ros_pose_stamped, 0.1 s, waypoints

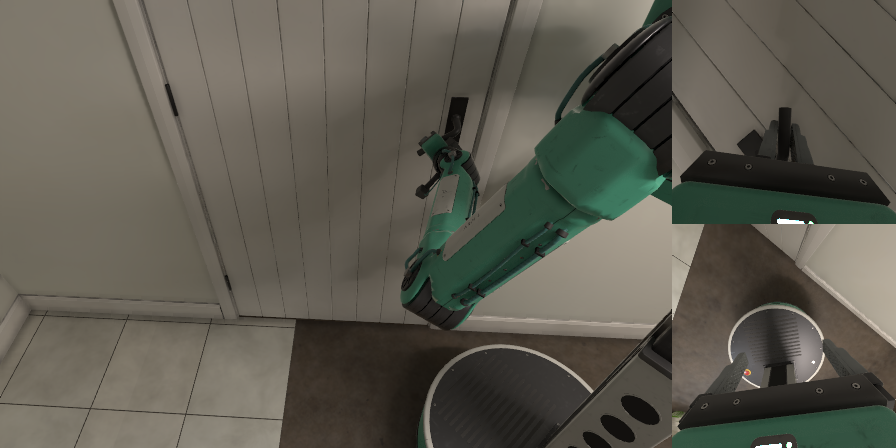R 256 -88 714, 0 0 -100, 0 -100 0, 110. L 560 -85 966, 79 -49 -37, 57 35 75, 18. Camera -5 720 1721, 51 -44 -74, -66 -75 -1
right_pose: {position: {x: 0.2564, y: -0.0884, z: 0.7143}, orientation: {x: 1.000, y: 0.000, z: -0.001, w: 0.001}}
right_gripper: {position: 0.1100}
left_pose: {position: {x: 0.5598, y: -0.0849, z: 0.9657}, orientation: {x: 0.562, y: 0.607, z: 0.105, w: 0.553}}
left_gripper: {position: 0.0181}

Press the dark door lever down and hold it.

right_pose: {position: {x: 0.2562, y: -0.0881, z: 0.7140}, orientation: {x: 1.000, y: 0.000, z: -0.001, w: 0.001}}
left_pose: {position: {x: 0.5216, y: -0.0479, z: 0.9548}, orientation: {x: 0.594, y: 0.579, z: 0.091, w: 0.551}}
left_gripper: {position: 0.0000}
